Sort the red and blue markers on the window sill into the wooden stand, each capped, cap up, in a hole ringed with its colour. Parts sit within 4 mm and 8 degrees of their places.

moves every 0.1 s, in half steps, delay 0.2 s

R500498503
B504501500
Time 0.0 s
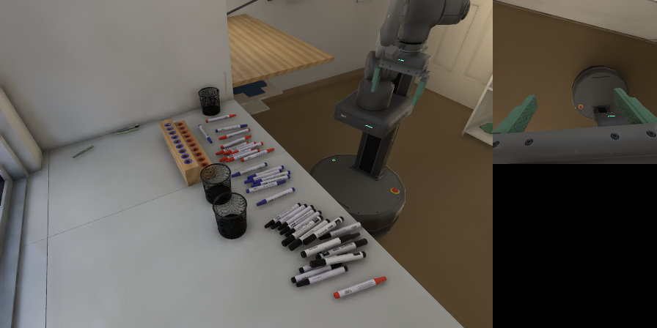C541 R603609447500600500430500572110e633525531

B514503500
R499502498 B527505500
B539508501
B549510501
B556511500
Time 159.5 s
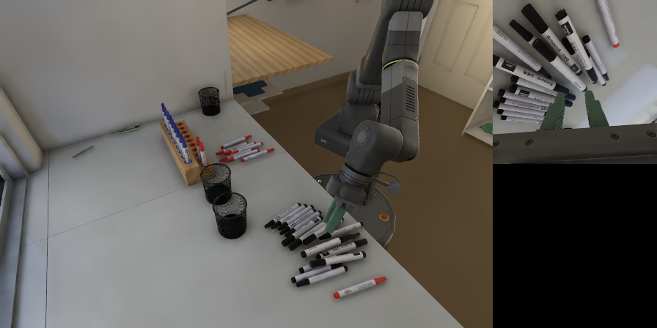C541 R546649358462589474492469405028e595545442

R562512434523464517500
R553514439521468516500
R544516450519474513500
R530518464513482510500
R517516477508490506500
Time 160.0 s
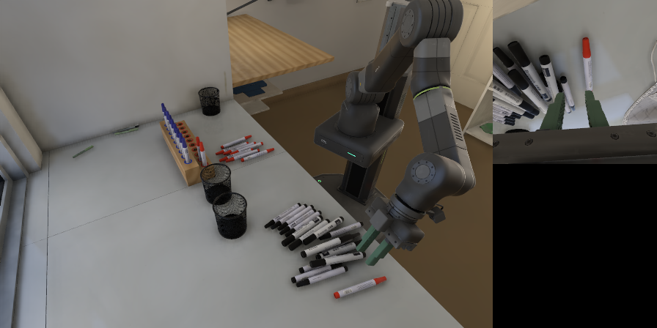C541 R562653340455587481528494404028e604557428

R507512489
R500506497500498500500
hold
R498500504
hold
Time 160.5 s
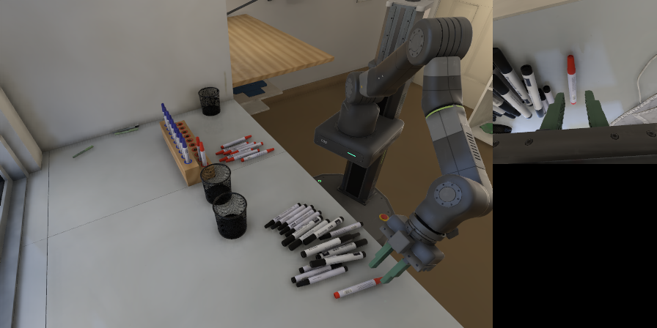C541 R565657335453587483535500406028e606561424

R500498503
hold
hold
hold
R498496504
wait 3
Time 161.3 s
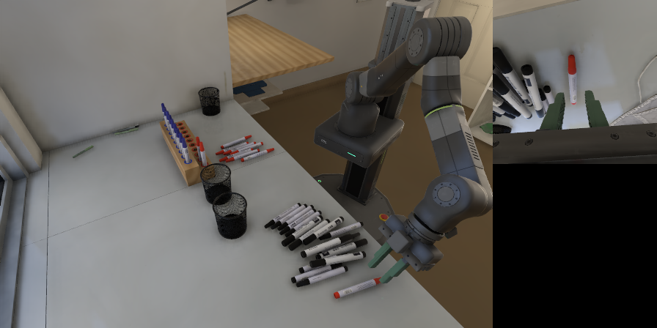C541 R565657335453587483535500406028e605561424

R487514500500504500500
R475530498500508500500
R471538496500508500500
R475536498498506501500
R483530499
R490522501
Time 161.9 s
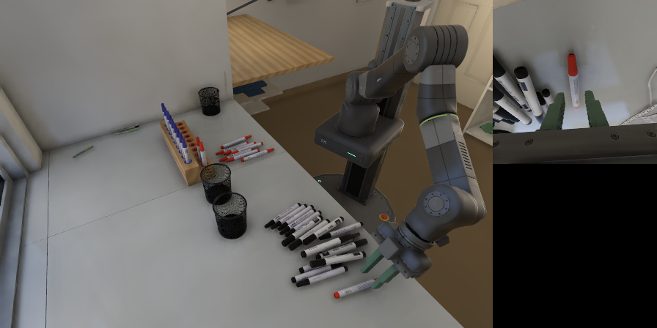C541 R560664334452587485530500405028e603567420

R496512501
R498506501
hold
hold
R500496503500500500472
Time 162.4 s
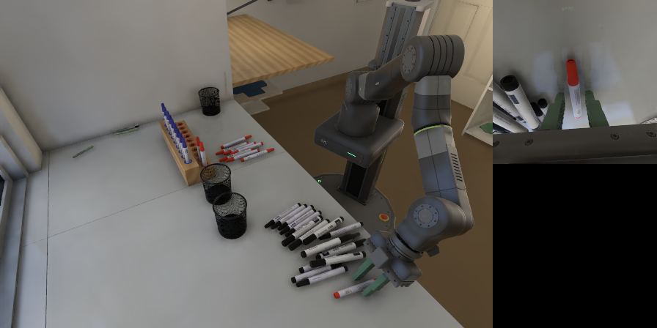C541 R558668334452586485529500404028e602569418

hold
hold
hold
hold
hold
hold
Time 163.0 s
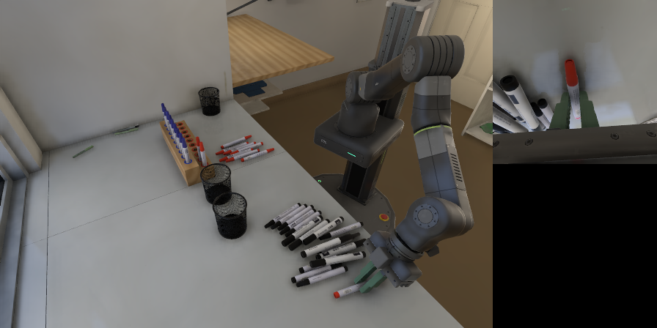C541 R558668334452586485529500404012e602569418

hold
R500480503
R498462507499502498500
R488452526498508491500
R475450548497516484500
R461452565495522478500
R451458575495528475500
R447464576494530474500
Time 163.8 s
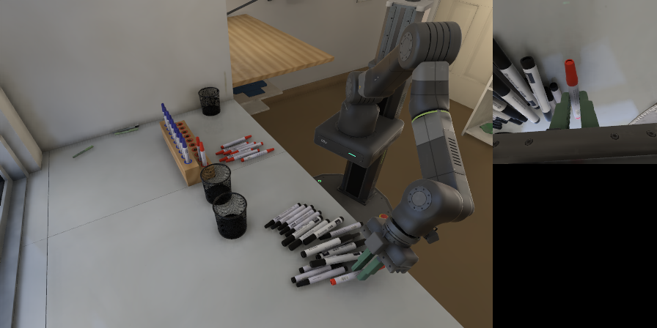C541 R552657343460591487519495402012e597558427

R446470575492530472500
R444472573492532472500
R444474573494532474500
R444476571492530475500
R444476571489530475500
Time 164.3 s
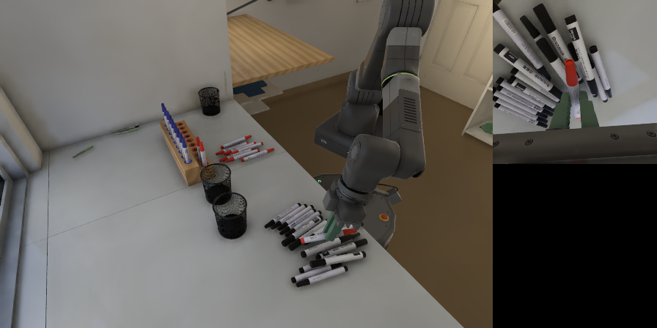C541 R537649363481598489486487402012e586547441

R443478569488532476500
R443480569488532476500
R443482569486532478500
R442482568486532478500
R443482566486532480500
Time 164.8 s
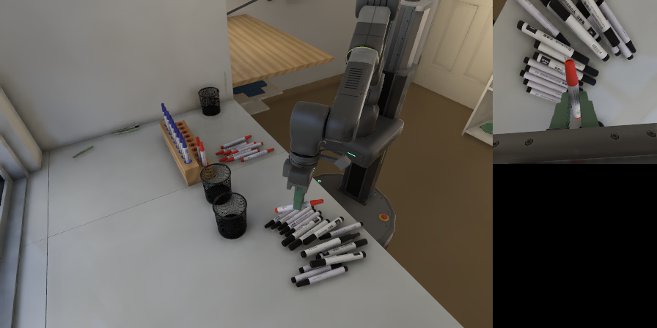C541 R523644380498598482457483411012e575541455

R442484565486532480500
R443484566483532480500
R442486568483532480500
R442488568482532481500
R442488565483532483500
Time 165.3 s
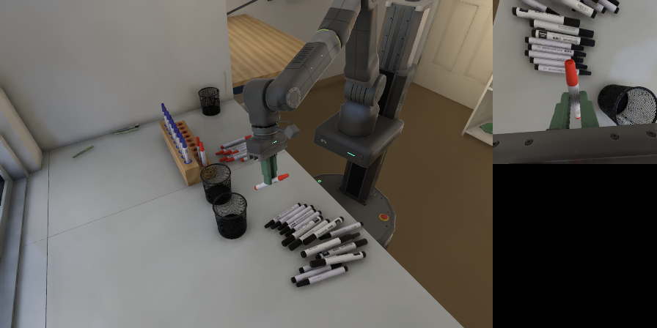C541 R505639400510593464426483435012e566538467

R442488568481532484500
R442488568479532484500
R442490568479532484500
R441492566480530486500
R439492567478530487500
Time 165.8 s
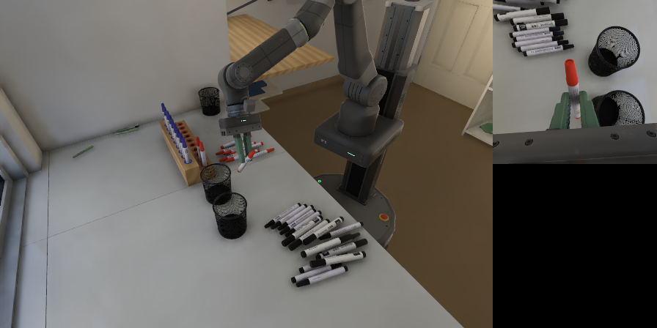C541 R488636418510582444408487464012e557538479

R439494567477532488500
R438496569477532488500
R438498569475532489500
R433498567474530491500
R431502564474528491500
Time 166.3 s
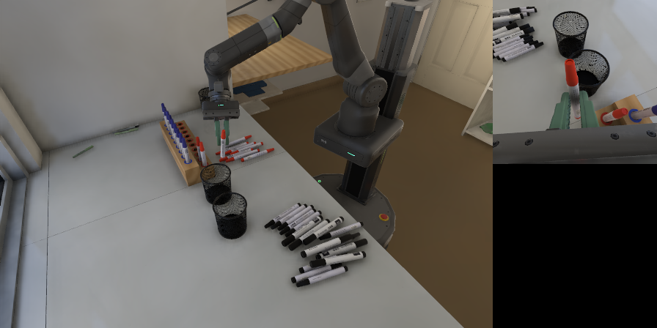C541 R470635437499567425400494496012e547541491

R433506554476524494500
R440510538482520497500
R459512516489512499500
R474514501493504501500
R489512496
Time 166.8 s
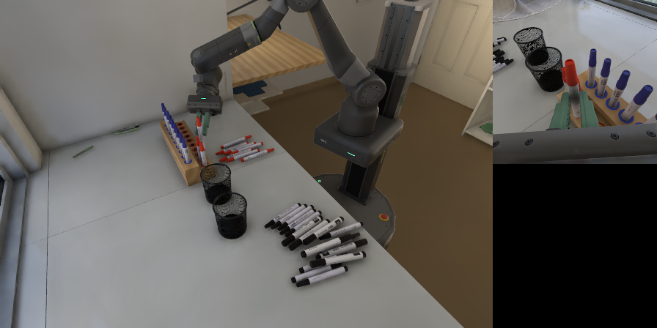C541 R454637450486552416401500516012e535548500

R499508498
hold
hold
hold
hold
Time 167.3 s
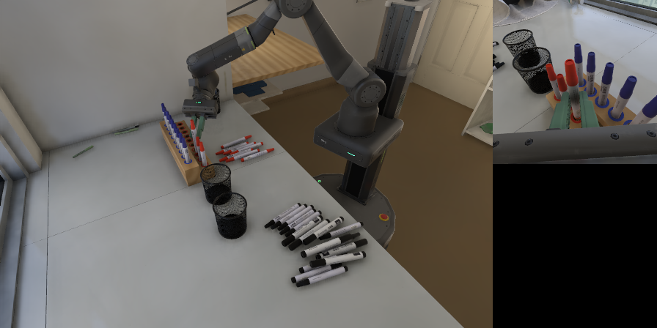C541 R451640449486550415401500517012e533550500

hold
R506498498
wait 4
R501498502
R500500500
R500506500
